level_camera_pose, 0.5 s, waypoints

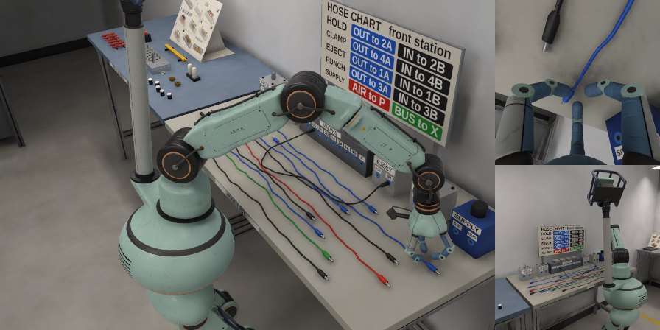R 403 982 983, 8 99 -11, 87 -1 49, 24, tips 0 -20 132, 17 10 133, -17 10 133. Base. Camera 1004, -4 56 83, 100 7 0
R601746496508599489587499549024t500500500i500500500m500500500 B500500500

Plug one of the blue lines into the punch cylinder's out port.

R601750496508599489587499549024t500499500
